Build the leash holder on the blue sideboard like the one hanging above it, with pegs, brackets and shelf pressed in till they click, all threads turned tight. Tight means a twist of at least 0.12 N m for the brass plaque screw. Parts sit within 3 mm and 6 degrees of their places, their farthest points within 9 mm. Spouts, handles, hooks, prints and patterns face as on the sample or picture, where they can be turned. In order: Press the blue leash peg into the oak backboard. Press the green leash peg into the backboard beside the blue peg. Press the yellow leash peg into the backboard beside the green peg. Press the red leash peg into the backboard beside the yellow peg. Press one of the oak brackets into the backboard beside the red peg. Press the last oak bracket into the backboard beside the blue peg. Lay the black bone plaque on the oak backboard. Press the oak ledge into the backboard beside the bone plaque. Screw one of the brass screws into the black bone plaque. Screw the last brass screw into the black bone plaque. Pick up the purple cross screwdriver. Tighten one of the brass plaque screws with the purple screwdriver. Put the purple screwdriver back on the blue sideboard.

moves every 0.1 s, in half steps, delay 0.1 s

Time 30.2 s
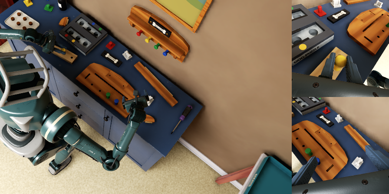C565 R539860407497564576592471528110e514879319 L439894484579561498497500400024e320866480

L580496424500510500500
L580498424500512500500e610554512
L578500424500512500500e608544506
L578500424500510500500e608540498
L580502424500510500500
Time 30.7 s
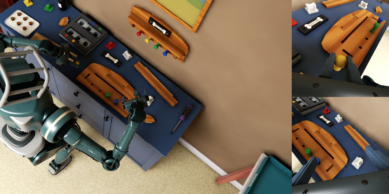C565 R539860407497564576592471528110e514879319 L461894463579561489487500401024e348884484

L580504426500510500500
L578506424500510498500
L576506426500510498500
L570508432500510498500
L559510443500508498500
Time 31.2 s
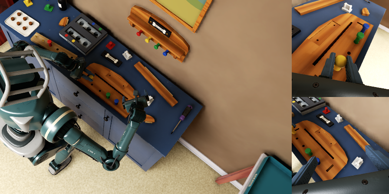C565 R539860407497564576592471528110e514879319 L483895442577561482478500403024e377891478

L546512456500506498500
L532514472500504500500
L517514483500504500500
L506508492
hold
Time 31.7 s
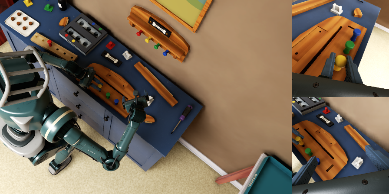C565 R539860407497564576592471528110e514879319 L495899431577560478472500404024e390893472

hold
hold
L502506502498500500500
L502512502496500500500
L502512502
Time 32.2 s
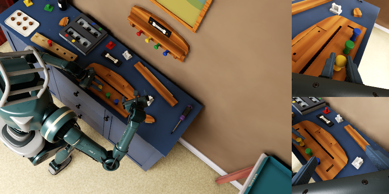C565 R539860407497564576592471528110e514879319 L495900431577560477472499404024e389893472

L500510500
L500512500
L500516500
L500514500
hold
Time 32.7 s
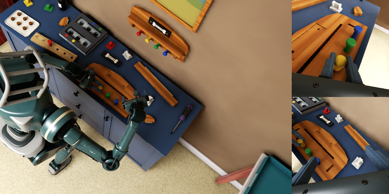C565 R539860407497564577592471528110e514879319 L495903431577559476472499404024e388895471

hold
L500516500
L500526500
L498532500
L498534500
hold
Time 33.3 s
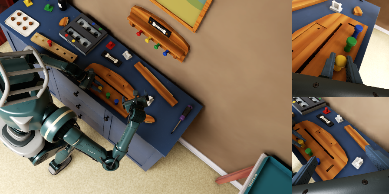C565 R539860407497564577592471528110e514879319 L495904431578558476471499404024e387896471

hold
hold
L498526502
L498516502
L500508502
L500500502
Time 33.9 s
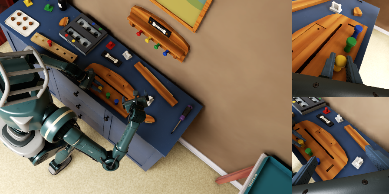C565 R539860407497564577592471528110e514879319 L496904431578558476471499404024e387896471

hold
hold
L498508502
L498514500
L498512502
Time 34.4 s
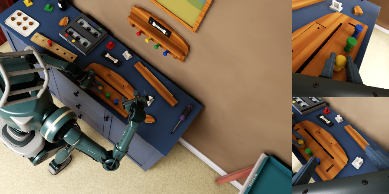C565 R539860407497564577592471528110e514879319 L496904431577559476471499404024e387895471

L500508502500500504511
hold
L500506500
hold
L498494500
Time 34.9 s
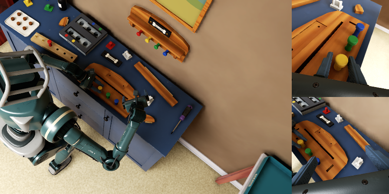C565 R539860407497564576592471528110e514879319 L495905431576560476472498404035e387895471

L490482503
L480468507
L477466509502498500500
L477468511502498500508
L471474518500496502500
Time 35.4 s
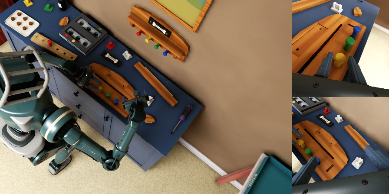C565 R539860407497564577592471528110e514879319 L491898432577560477472499404035e386894473

L460480530500494502500
L443484545500490502500
L431488556500488502500e426484530
L422490564502488502500
L420492568502486502500
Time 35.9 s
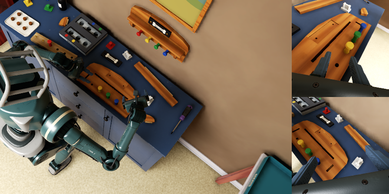C565 R539860407497564577592471528110e514879319 L476893444577561484481499402043e374891479

L420494568500486502500
L420496568500486502500
L420498568500486502500
L420498568502486502500
L420498570502486500500
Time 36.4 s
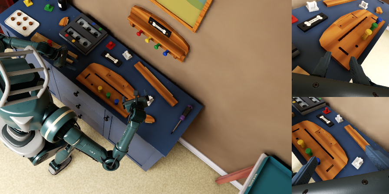C565 R539860407497564577592471528110e514879319 L454891463578562495494499400043e345883483

L422500570500486500500
L420500570500486500500
L422502570500486500500
L422504570500486500500
L420504572500486498500
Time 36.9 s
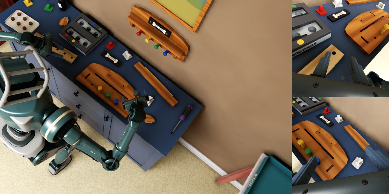C565 R539860407497564577592471528110e514879319 L431891482578562506507500400043e316862478

L424506568500486498500
L430508566502486498500
L441508557502488498500e483426473
L453508550500490500500
L470510534500494500500
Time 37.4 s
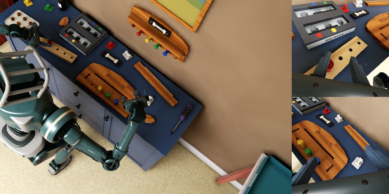C565 R539860407497564577592471528110e514879319 L412893499578561516519501402043e304831469

L483512521500496500500
L493508510
hold
hold
hold
hold
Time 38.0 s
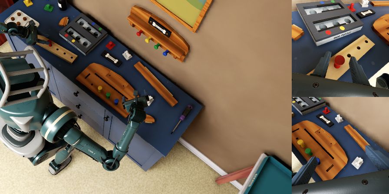C565 R539860407497564576592471528110e514879319 L409894503577561518522500402043e303830468

L504512500502500498500
L508522498502502498500
L508524498
L510520501
L510518503
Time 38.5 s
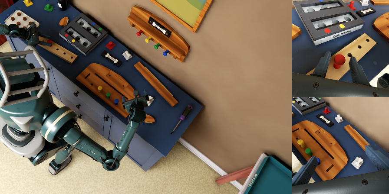C565 R539860407497564576592471528110e514879319 L411899503578560517521501402043e304833470

L508518502
L506512502
hold
hold
L500498500500500500460
L500498500500500500460
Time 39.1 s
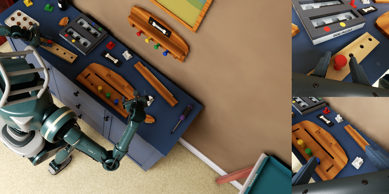C565 R539860407497564576592471528110e514879319 L412902504578560517521501402043e305838471

L500500500500500500460
L500500500500500500467
hold
hold
hold
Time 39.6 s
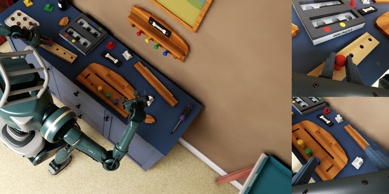C565 R539860407497564576592471528110e514879319 L412902504578560517521501402023e305838471

hold
L500484498
L502470496
L513472489500502500500
L527482475500504500500
L546486458500508500500
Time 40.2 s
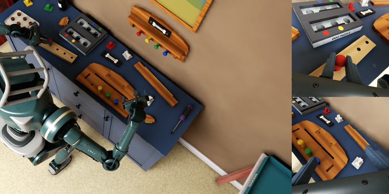C565 R539860407497564577592471528110e514879319 L413897502578560517521501402022e305836471

L561486445500510500500
L572490436500510500500
L580492430500510502500
L580492428500510500500
L580494426500510500500
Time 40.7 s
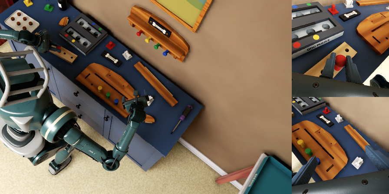C565 R539860407497564576592471528110e514879319 L431894487579561510512501401022e313858477

L578498428500510500500
L580500428500512500500
L580502426500512500500
L580502428500510500500
L580504426500510500500e610546496
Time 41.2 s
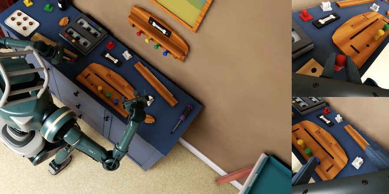C565 R539860407497564576592471528110e514879319 L453894467579561502502501400022e340884481

L578506428500510498500
L574508432500510498500
L572508436500510498500
L559510447500508500500
L544512458500506500500
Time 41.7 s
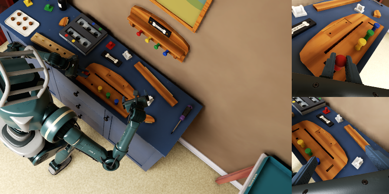C565 R539860407497564576592471528110e514878319 L475896448580560495493501400022e369894477

L529514474500506498500
L517514485
L506508492
L502502498
hold
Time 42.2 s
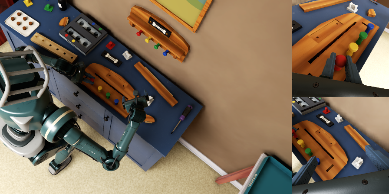C565 R539860407497564576592471528110e514879319 L483899441580560492489501401022e376897473

hold
L500506500498500502500
L500510500
L500512500
L498510500
L500512500
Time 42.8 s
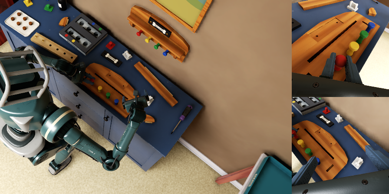C565 R539860407497564576592471528110e514879319 L483901441579561491489500401022e376897473

L500516500
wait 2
L500508500
hold
L500510500
L500516500
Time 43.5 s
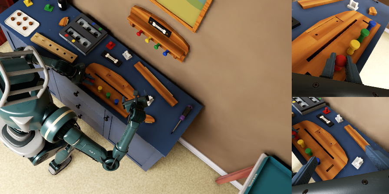C565 R539860407497564577592471528110e514879319 L483903441580560491489501401022e375898472

L498524500
L498532500
L498534500
L498534502
hold
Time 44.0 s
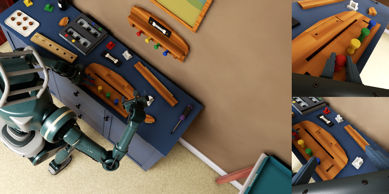C565 R539860407497564577592471528110e514879319 L483904441581558492489501401022e373899472

hold
L498524502
L498516502
L500508502
L500500502
hold
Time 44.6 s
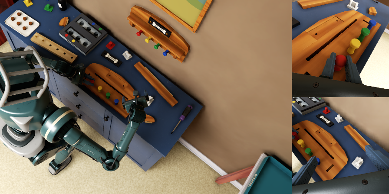C565 R539860407497564577592471528110e514879319 L483904441580559491489501401022e374899472

hold
L500508500
L498514500
L498512500
L500508500500500502513
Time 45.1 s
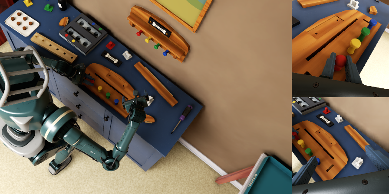C565 R539860407497564577592471528110e514878319 L483904441580560491489501401022e374899472

L500506502
hold
hold
L498496500
L490484499
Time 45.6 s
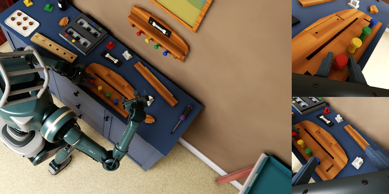C565 R539860407497564577592471528110e514879319 L483905441579560491489501401035e374899472

L480468503
L478464505
L479468509500500502540
L479476521500500502540e483480523
L476480537500500500540e469476526
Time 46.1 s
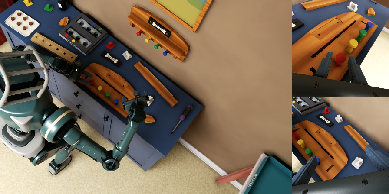C565 R539860407497564577592471528110e514879319 L478897442579561491489500401041e373896475

L467484554500500500534e450474529
L460488570
L457490584
L455492592500502500500
L455496594
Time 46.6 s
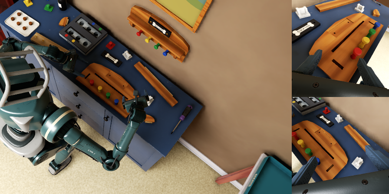C565 R539860407497564577592471528110e514879319 L468893459579561491489500401084e358888482

L455498596
L455502596
L455504596
L457504596
L457504596
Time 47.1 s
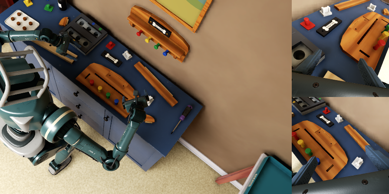C565 R539860407497564577592471528110e514879319 L455892485579561491488500401084e339877485

L457506596
L457508596
L457510598
L459512598
L461512596
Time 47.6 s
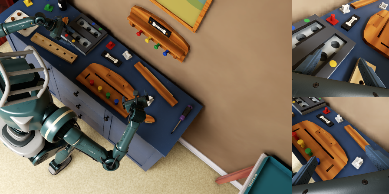C565 R539860407497564577592471528110e514879319 L443894512579561490488500401084e333872485

L461514596
L461518596
L461520594502500500500
L465522586
L472524575502500502500
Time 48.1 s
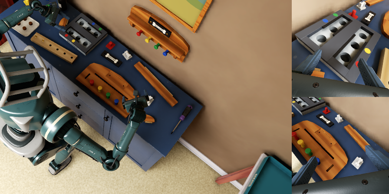C565 R539860407497564577592471528110e514879319 L431898538579560490487500401084e339872487

L481526561
L485526545
L492526530
L499524516
L502514506
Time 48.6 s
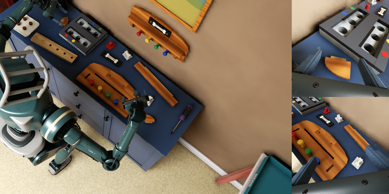C565 R539860407497564576592471528110e514879319 L426905553579561490487500401084e350871491

hold
hold
L496514498
L494526494498502500500
L498528496
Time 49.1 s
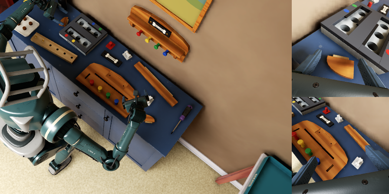C565 R539860407497564577592471528110e514879319 L426908553579561490487500401084e351872491

L504524498
L506520498
L504516498
L502510498
hold
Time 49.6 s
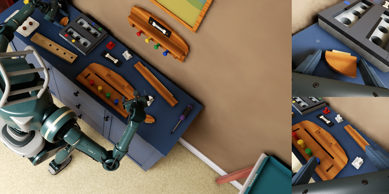C565 R539860407497564576592471528110e514879319 L426914552579561489486499401084e353874490

hold
L502506500500500500460
L502506500500500500460
L502506500500500502460
L502506500500500502460
L500506500500500500490
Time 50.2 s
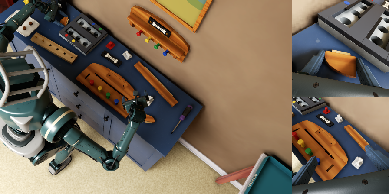C565 R539860407497564577592471528110e514879319 L427914552579560489486500401070e353874490

L500506500500500500490
L500506500500500502490
hold
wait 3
L500486498
L498466494
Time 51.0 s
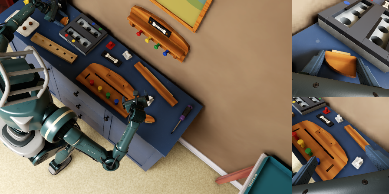C565 R539860407497564577592471528110e514879319 L427914552579560489486500401069e353874490

L495446488
L493436482
L495434476
L498434472
L500434468
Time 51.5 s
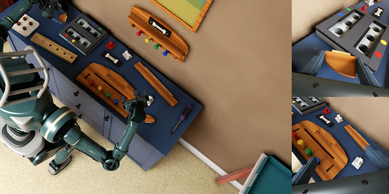C565 R539860407497564576592471528110e514879319 L426900548578561489486500401069e344871490

L502436462
L506440458
L509444454
L511450453
L511456453498500500500
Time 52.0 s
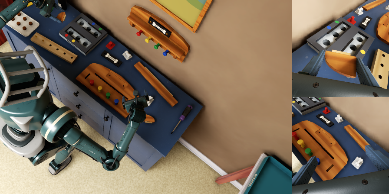C565 R539860407497564576592471528110e514879319 L427882538579561489487500401069e335866489

L508466462496498500500
L507476474492494502500
L507482476484490505500
L507484474478486507500
L508484472473484509500
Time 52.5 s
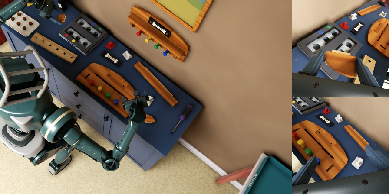C565 R539860407497564576592471528110e514879319 L429874528578562489491493401069e332863488

L508484470471482510500
L510484470469480510500
L510484470469478510500
L510484468471478510500
L508486468471480510500
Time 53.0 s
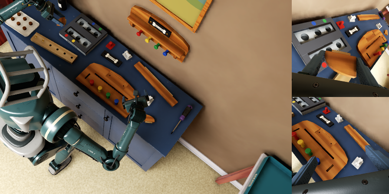C565 R539860407497564576592471528110e514879319 L432869520575565486511466407069e333860489

L510488468471480510500
L512488469469478510500
L512488469471478512500
L510490468471478512500
L512492467471478512500
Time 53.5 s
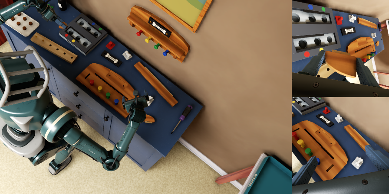C565 R539860407497564576592471528110e514879319 L435866512571568482534445424069e334858491

L512492467471478512500
L512492469473476513500
L512494469473476513500
L512494467473478513500
L512494469475478511500
